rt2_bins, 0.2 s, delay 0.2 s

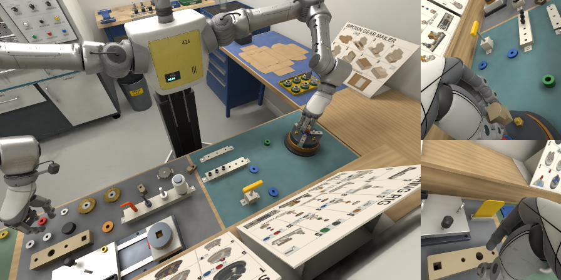R 474 -614 170, 0 1 -100, 71 -70 0, 10, tips 16 33 135, 17 71 136, 7 47 81, -11 43 71. L 554 360 137, -1 1 -100, -39 92 1, 17, tips 15 -32 134, 26 -65 135, 7 -64 135, -11 -47 60. Camera 897 -240 732, -60 27 -75, 47 88 -6

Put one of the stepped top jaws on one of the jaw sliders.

0 128 128 128 128 128 128 229 128 128 128 128 128 128 128 128 128 128 128 128 134 142 127 129 128 157 250 128 127 128 128 128 128 128 128 128 128 128 128
